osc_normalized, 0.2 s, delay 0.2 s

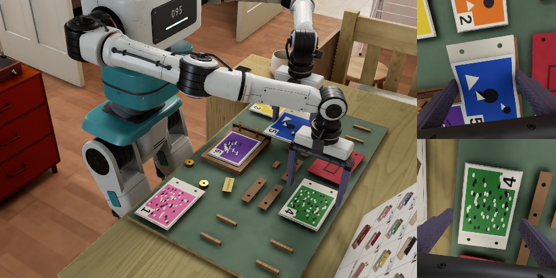R 628 -85 59, 0 0 -100, -100 1 0, 119. L 472 123 90, 1 0 -100, 100 -1 1, 102. Base. Camera 863 -970 844, -43 69 -58, 84 54 1

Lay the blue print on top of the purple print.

[0.000, 0.000, 0.000, 0.000, 0.000, 0.000, -0.86, -0.186, -0.214, -0.003, 0.000, 0.000, 0.000, -0.58, 0.000, 0.000, 0.000]
